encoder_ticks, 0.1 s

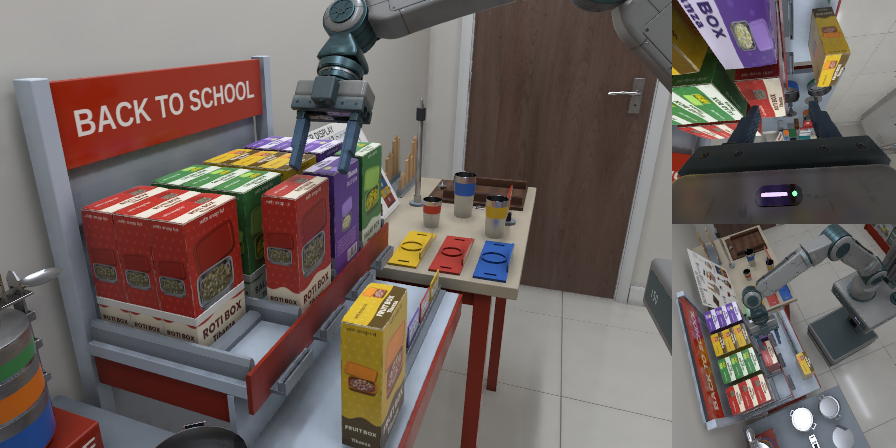R joints 9 38 11 70 30 72 -93, 681 99 300, 6 57 -82, -99 11 0, 65. Torso joints 542. Base. Camera 451 785 478, 27 -90 -35, -96 -28 -2
2150,2480,2171,2839,2390,2865,986,65,542,0,0,2048

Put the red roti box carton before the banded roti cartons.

2149,2534,2167,2744,2378,2905,1000,65,542,0,0,2048
